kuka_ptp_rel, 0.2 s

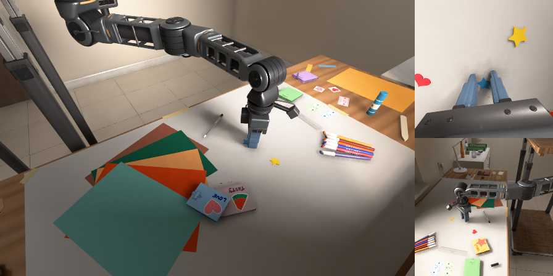R joints 52 92 93 36 86 90 -47, 575 -696 14, 0 0 -100, -66 -75 0, 28. Torso joints 89. Camera 216 -990 468, 38 60 -71, 83 -56 -2

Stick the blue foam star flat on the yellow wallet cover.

PTP_REL {A1 -0.01, A2 0.03, A3 0.00, A4 -0.04, A5 -0.02, A6 0.03, A7 0.05}
